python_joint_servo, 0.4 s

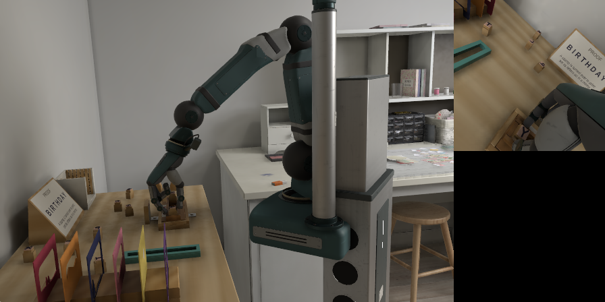R joints -48 -4 132 28 8, 297 297 872, -22 -12 -97, 72 65 -24, 13, tips 15 28 124, 15 67 125, 6 45 63. Torso joints 468. Base. Camera -362 1054 1204, 53 -83 -19, -85 -53 -4
arm.servo_j([-0.845, -0.064, 2.308, 0.494, 0.135])
arm.gripper.move(0.013)
arm.move_thumb(0.015, 0.028, 0.124)
arm.move_index(0.015, 0.067, 0.125)
arm.move_middle(0.006, 0.045, 0.063)
torso.move(0.468)
base.move(0.000, 0.000, 0.000)

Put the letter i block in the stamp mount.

arm.servo_j([-0.831, -0.100, 2.255, 0.599, 0.111])
arm.gripper.move(0.016)
arm.move_thumb(0.015, 0.026, 0.124)
arm.move_index(0.015, 0.068, 0.125)
arm.move_middle(0.006, 0.045, 0.070)
